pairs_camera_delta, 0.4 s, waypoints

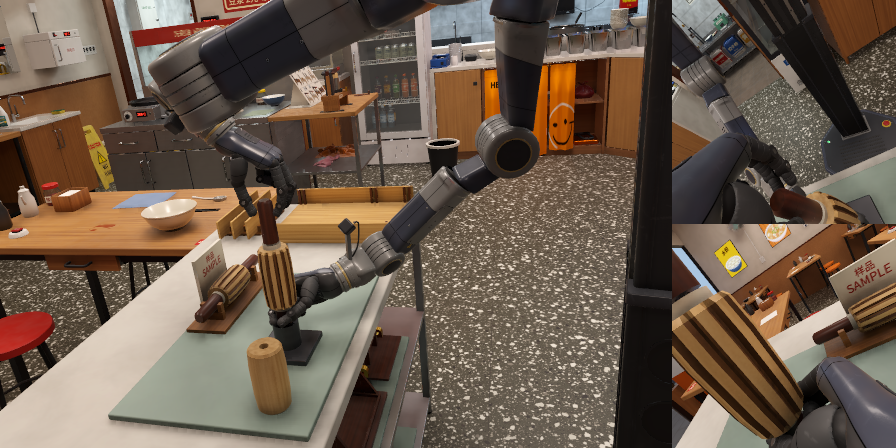R -103 172 988, -44 66 -61, -85 -10 52, 0, tips 17 36 123, 17 53 124, 6 45 62, -10 43 56, -22 42 51. L -118 -27 926, 12 93 36, -99 7 13, 29, tips 15 -24 124, 25 -68 125, 7 -68 125, -10 -42 57, -22 -42 52. Base. Camera 581, -12 -93 -36

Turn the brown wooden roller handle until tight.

R: position x=-1 y=-1 z=+2 rotation rx=+0.1 ry=+0.1 rz=+0.0 thumb thumb_x=+0 thumb_y=+14 thumb_z=-5 index index_x=+1 index_y=-8 index_z=-3 middle middle_x=+0 middle_y=+0 middle_z=+0 ring ring_x=+0 ring_y=+0 ring_z=+0 little little_x=+1 little_y=-1 little_z=+0 | L: position x=-1 y=+1 z=+0 rotation rx=-6.0 ry=-46.8 rz=-17.4 grip=+8 thumb thumb_x=+0 thumb_y=+3 thumb_z=+0 index index_x=-1 index_y=-4 index_z=+0 middle middle_x=+0 middle_y=-5 middle_z=+0 ring ring_x=+0 ring_y=+2 ring_z=+6 little little_x=+0 little_y=+2 little_z=+4 | base forward=+0 left=+0 turn_left=+0.0
